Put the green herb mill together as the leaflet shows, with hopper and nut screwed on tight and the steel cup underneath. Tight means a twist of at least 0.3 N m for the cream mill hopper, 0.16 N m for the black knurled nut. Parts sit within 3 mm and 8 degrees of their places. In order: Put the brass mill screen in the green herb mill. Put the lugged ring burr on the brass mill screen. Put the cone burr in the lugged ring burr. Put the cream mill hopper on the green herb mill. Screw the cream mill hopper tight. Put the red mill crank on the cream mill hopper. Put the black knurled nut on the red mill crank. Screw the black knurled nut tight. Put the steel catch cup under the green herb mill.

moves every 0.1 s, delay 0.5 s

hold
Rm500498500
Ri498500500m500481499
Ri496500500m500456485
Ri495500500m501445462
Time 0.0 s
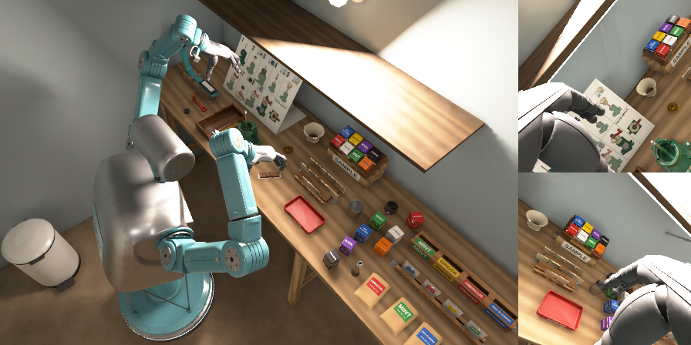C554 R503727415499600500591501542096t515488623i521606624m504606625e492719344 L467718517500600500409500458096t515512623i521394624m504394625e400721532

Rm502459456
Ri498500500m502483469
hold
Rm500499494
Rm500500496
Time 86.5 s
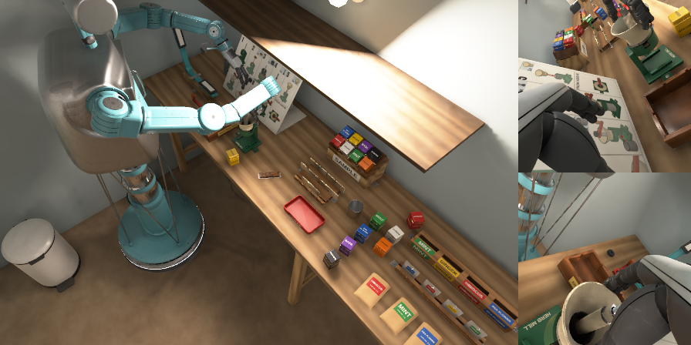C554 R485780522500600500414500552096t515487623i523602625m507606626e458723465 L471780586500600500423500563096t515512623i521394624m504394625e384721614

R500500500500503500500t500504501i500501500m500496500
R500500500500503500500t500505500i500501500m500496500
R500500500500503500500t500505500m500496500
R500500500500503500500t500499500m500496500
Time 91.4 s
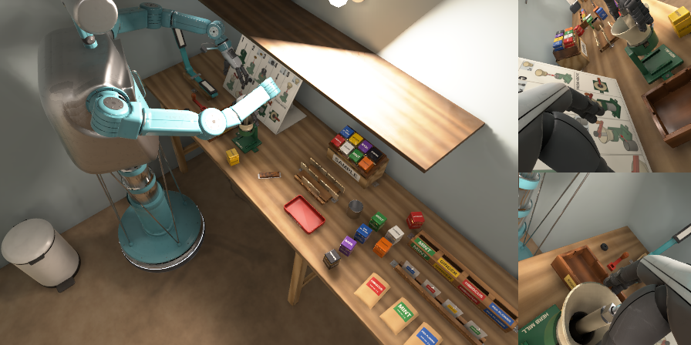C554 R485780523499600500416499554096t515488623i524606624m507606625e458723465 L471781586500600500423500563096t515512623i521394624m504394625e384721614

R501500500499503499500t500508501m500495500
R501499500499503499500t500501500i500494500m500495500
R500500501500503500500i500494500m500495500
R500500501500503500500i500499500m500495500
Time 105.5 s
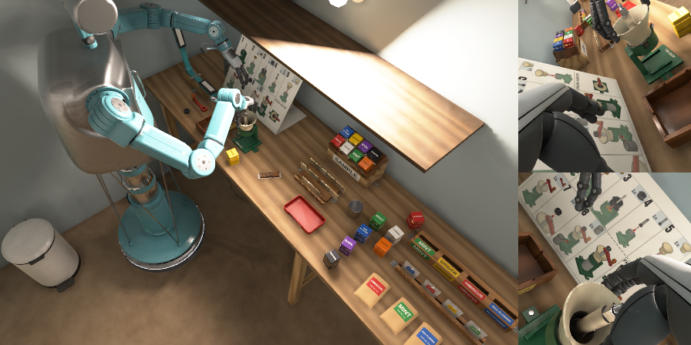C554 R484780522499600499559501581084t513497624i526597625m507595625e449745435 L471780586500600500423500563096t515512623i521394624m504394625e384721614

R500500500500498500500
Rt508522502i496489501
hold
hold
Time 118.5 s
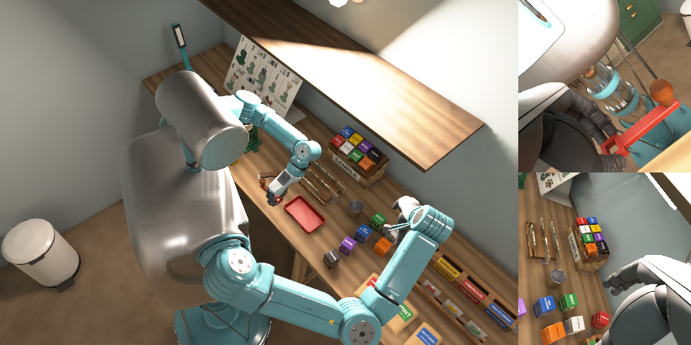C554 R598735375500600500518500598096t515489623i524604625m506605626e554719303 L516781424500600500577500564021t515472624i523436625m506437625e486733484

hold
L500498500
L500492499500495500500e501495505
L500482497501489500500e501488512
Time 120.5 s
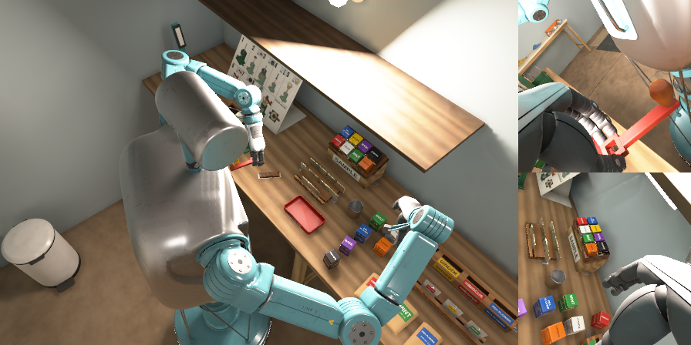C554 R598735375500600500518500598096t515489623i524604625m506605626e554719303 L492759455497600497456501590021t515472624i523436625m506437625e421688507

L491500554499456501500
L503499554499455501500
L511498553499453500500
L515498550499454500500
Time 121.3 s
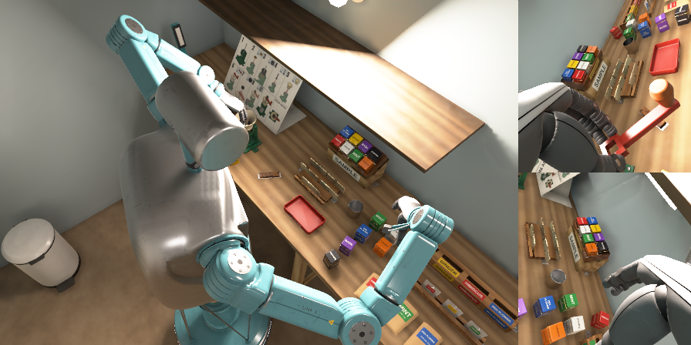C554 R598735374500600500518500598096t515489623i524604625m506605626e554719303 L477760501501600493400500494021t515472624i523436625m506437625e407659491

L504511507e522504507
L501508501499498500500e509505504
Le503503502
L501501499500500499500
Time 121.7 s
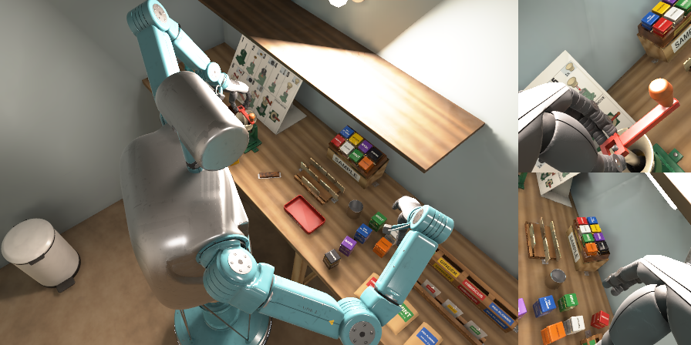C554 R598735374500600500518500598096t515489623i524604625m506605626e554719303 L482760520505600494420500439021t515472624i523436625m506437625e429651495

hold
L500500499
L501500499500499500500
L503502497499497499500e509500501
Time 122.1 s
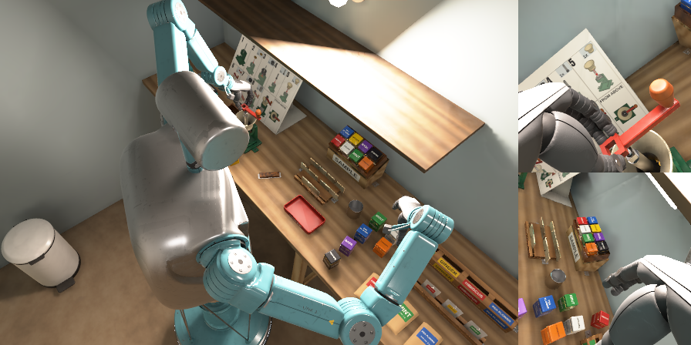C554 R598736375500600500518500598096t515489623i524604625m506605626e554720303 L484764524506600494428500430021t515472624i523436625m506437625e435652497

L504503497499497499500
hold
hold
L500500500500500499500
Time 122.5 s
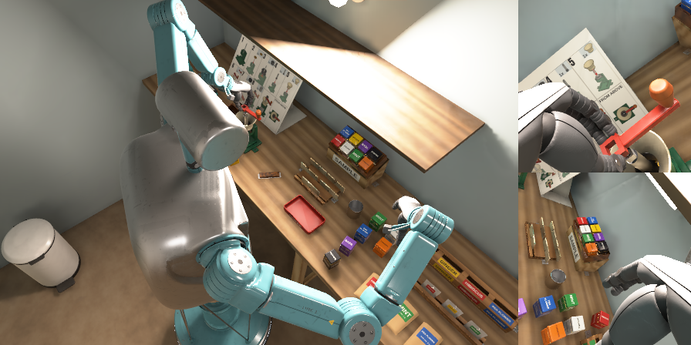C554 R598735375500600500518500598096t515489623i524604625m506605626e554719303 L484764523507600494428501430021t515472624i523436625m506437625e435652497

hold
hold
hold
L499502500500499500500
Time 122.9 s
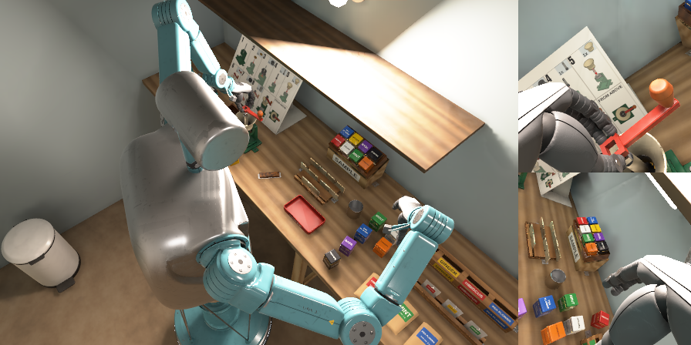C554 R598735375500600500518500598096t515489623i524604625m506605626e554719303 L485765522507600494430501428021t515472624i523436625m506437625e438652497

L499504500e509501501
L500505500
L501505500
L500506500e507503502
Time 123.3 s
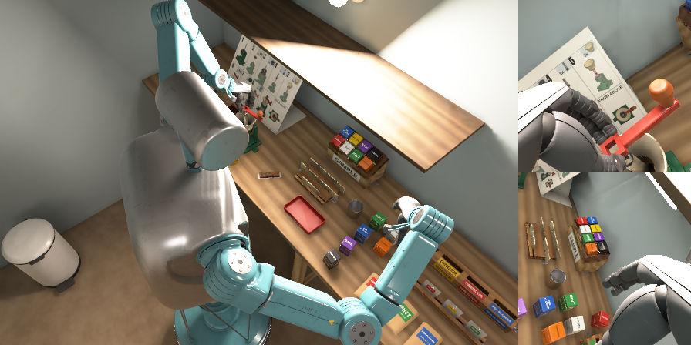C554 R598735375500600500518500598096t515489623i524604625m506605626e554719303 L485765523508599494430501428021t515472624i523436625m506437625e437652498

L499506500
L500505500
L501505500
L500505500
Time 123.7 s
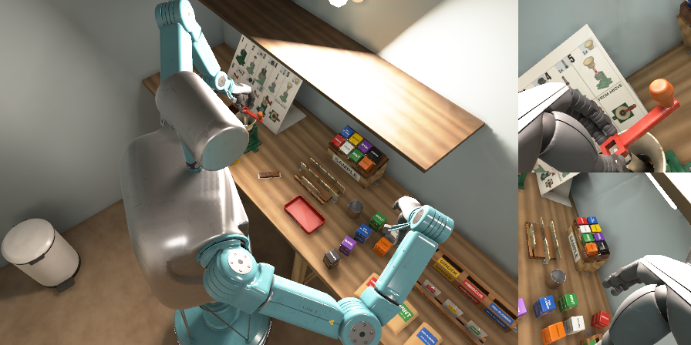C554 R598735375500600500518500598096t515489623i524604625m506605626e554719303 L485767523508599494431501428021t515472624i523436625m506437625e440653498

L499505500
L500505500
L500505500
L500505500
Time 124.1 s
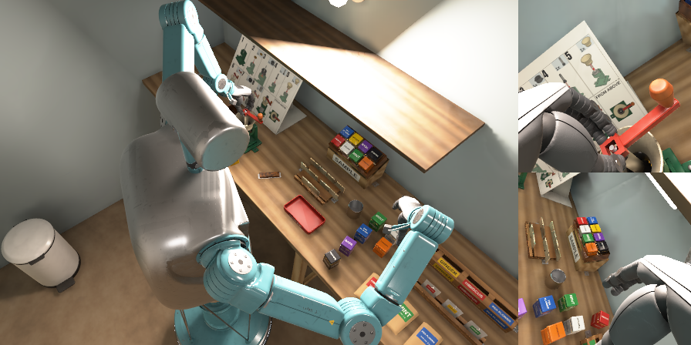C554 R598735374500600500518500598096t515489623i524604625m506605626e554720303 L485769523508599494431501428021t515472624i523436625m506437625e442655499

L500504500
hold
hold
L500500500500505500500
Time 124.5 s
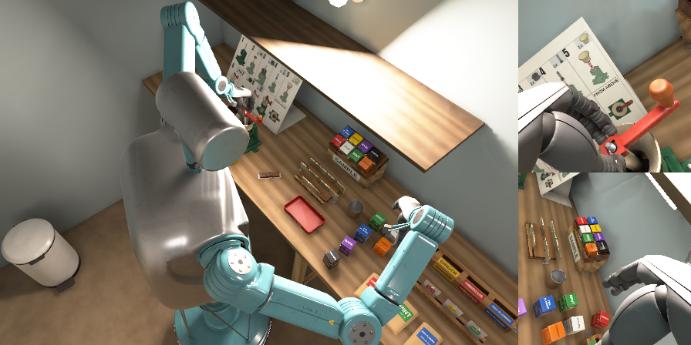C554 R598735374500600500518500598096t515489623i524604625m506605626e554720303 L485772523508599494431501427021t515472624i523436625m506437625e442657501

L500500500500510500500
L500501500500512500500
L500501500500511500500
L500500500500504500500
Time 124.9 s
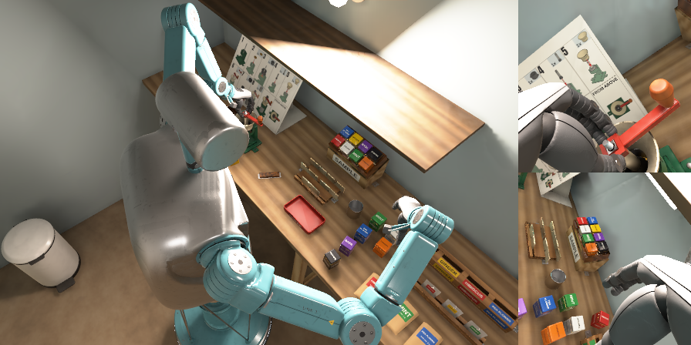C554 R598735374500600500518500598096t515489623i524604625m506605626e554720303 L485772523508599494431501428021t515472624i523436625m506437625e442658501

L500500500499496500500
L500500500500495500500
hold
hold
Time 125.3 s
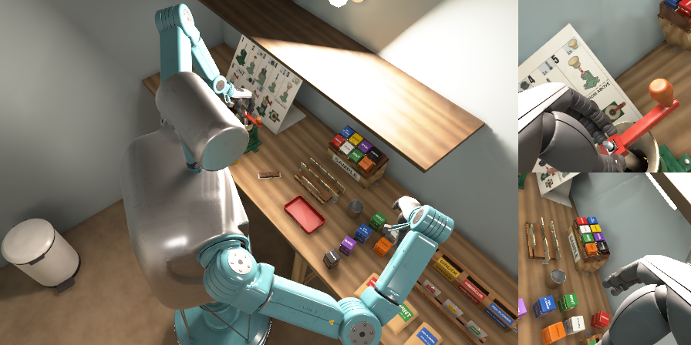C554 R598735374500600500518500598096t515489623i524604625m506605626e554720303 L485772523507600493421501439021t515472624i523436625m506437625e436660502

L500501500500501500500t501487497i500507498m500507498
L500501500500502500500t500496499i500502499m500503499
Lt500501500i500499500m500499500
L500500500t500501500i499498500
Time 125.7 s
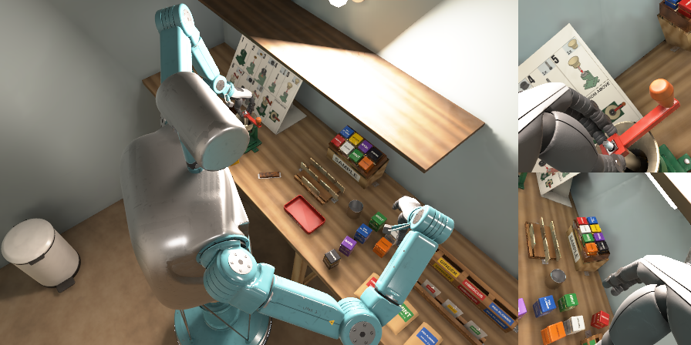C554 R598735374500600500518500598096t515489623i524604625m506605626e554720303 L485772523507600493423501436021t515472624i523436625m506437625e438659501

L500498500499499500500t500501500i500498500m500498500
L500494500499498500500t500502500i500498500m500498500
L501484501500498500500t500505500i500494500m500493500
L502475504t500509500i500491500m500489500
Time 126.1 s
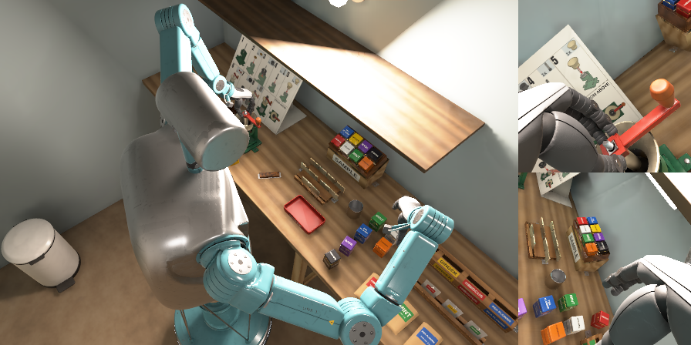C554 R598735374500600500518500598096t515489623i524604625m506605626e554720303 L485772523507600493422501437023t515473624i524435625m506436625e437659501

L506472513500498500500t500507500m500491500
L511474524500497500500
L516483535500496500500
L518493539500495500500
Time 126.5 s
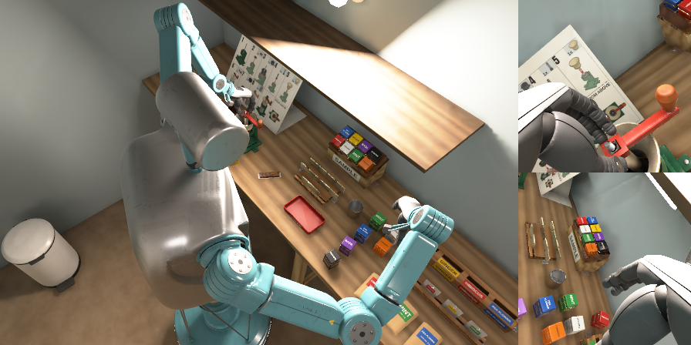C554 R598735375500600500518500598096t515489623i524604625m506605626e554720303 L485769523507599493423501436029t515476624i523432625m506432625e437656500

L514499532500495500500
L509499520
L504499509
hold
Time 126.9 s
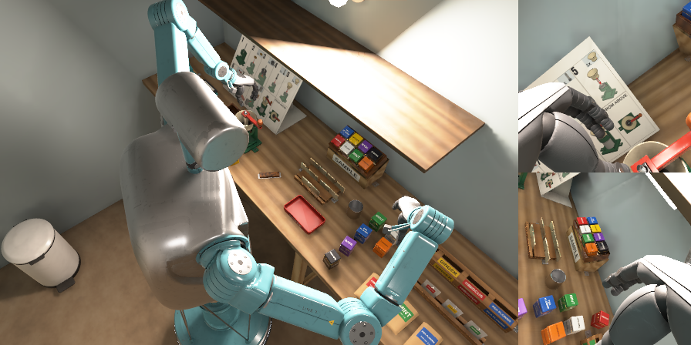C554 R598735374500600500518500598096t515489623i524604625m506605626e554720303 L489759532507599493426501433044t515483624i523424625m506424626e435652497

hold
hold
L500501500
L503503497499501500500
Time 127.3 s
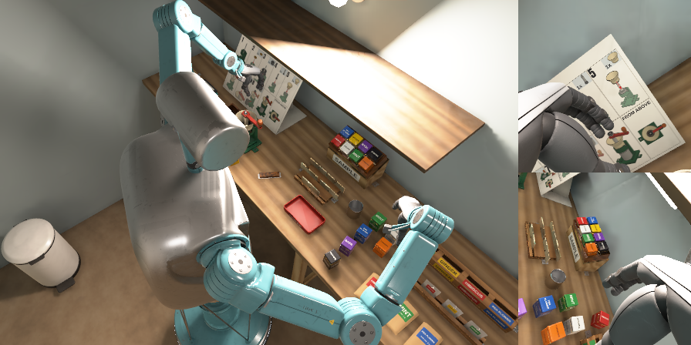C554 R598735374500600500518500598096t515489623i524604625m506605626e554720303 L494758542508599493429501430044t515483624i523424625m506424626e437656500

L509506493498503499500
L515509488496506498500
L521512484495508497500
L525513481494509496500
L527514479494510496500
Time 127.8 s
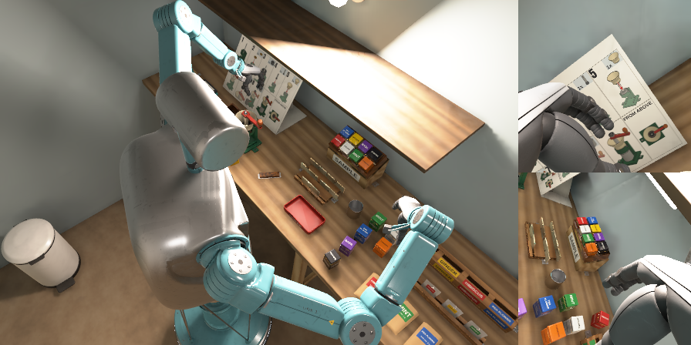C554 R598735374500600500518500598096t515489623i524604625m506605626e554720303 L494759541508599493429501430044t515483624i523424625m506424626e438656500

L528513480495511495500e490536512
L527511483495510494500e485542511
L523508489497507493500e482545508
L519506497499504493500e481547505
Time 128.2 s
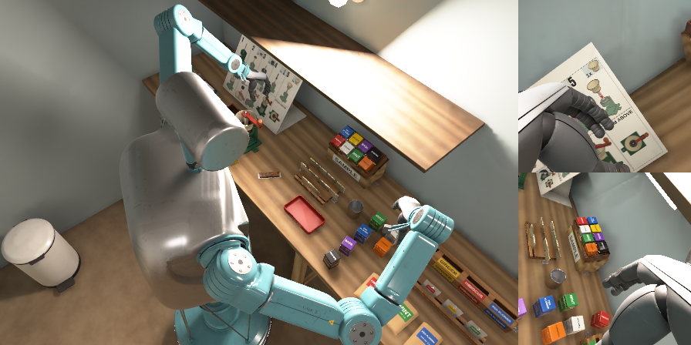C554 R598735374500600500518500598096t515489623i524604625m506605626e554720303 L503764535510598485422499438044t515483624i523424625m506424626e436664503

L512505508500500494500e479549502
L502504520502496494500e477550497
L491505531503492495500e474550491
L477506541504487498500e474548486
